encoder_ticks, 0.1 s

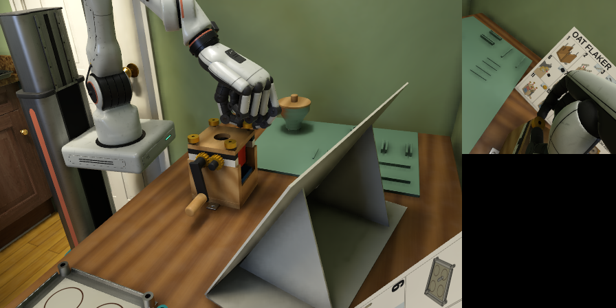R joints 34 6 102 11 47 -51, 588 -269 148, 0 0 -100, 99 -16 0, 8, tips 25 45 154, 25 85 157, 9 64 89, -15 61 79, -31 60 72. Torso joints 409. Base. Camera 763 -972 463, -26 85 -46, 96 27 -6
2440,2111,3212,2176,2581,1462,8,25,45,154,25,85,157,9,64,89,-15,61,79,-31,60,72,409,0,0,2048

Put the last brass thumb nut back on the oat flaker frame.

2440,2112,3215,2180,2577,1460,0,25,50,152,26,79,154,9,64,89,-15,62,79,-31,60,72,409,0,0,2048
